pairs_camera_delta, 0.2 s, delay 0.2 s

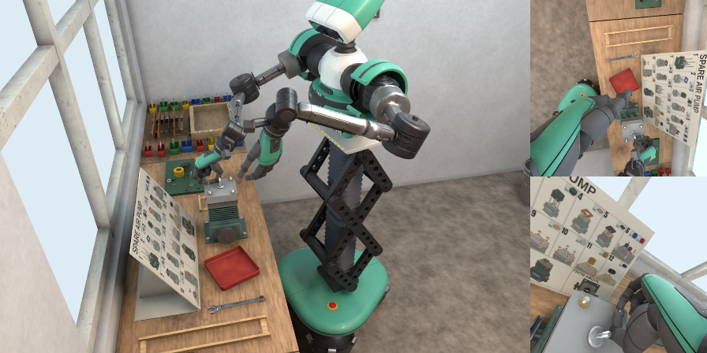R -194 27 1521, 4 83 56, -100 1 5, 1, tips 18 35 106, 19 56 108, 6 45 63, -10 43 56, -22 42 51. L -54 -60 1177, -62 0 78, -27 -94 -22, 10, tips 69 -88 87, 29 -109 120, 5 -116 127, -18 -110 121, -41 -93 104. Base. Camera 1057, -4 -83 -56

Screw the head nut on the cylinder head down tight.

R: position x=-1 y=-1 z=+2 rotation rx=-1.2 ry=-31.2 rz=-21.1 grip=+4 thumb thumb_x=+0 thumb_y=-2 thumb_z=+0 index index_x=+0 index_y=+2 index_z=+0 middle middle_x=+0 middle_y=+0 middle_z=+0 ring ring_x=+0 ring_y=-1 ring_z=+0 little little_x=+1 little_y=-1 little_z=+0 | L: position x=+0 y=-2 z=+1 rotation rx=-0.1 ry=+0.0 rz=+0.0 grip=-1 thumb thumb_x=-1 thumb_y=+1 thumb_z=+0 index index_x=+0 index_y=+0 index_z=+0 middle middle_x=+0 middle_y=+0 middle_z=+0 ring ring_x=+0 ring_y=+0 ring_z=+0 little little_x=+0 little_y=+0 little_z=+0 | base forward=+0 left=+0 turn_left=+0.0
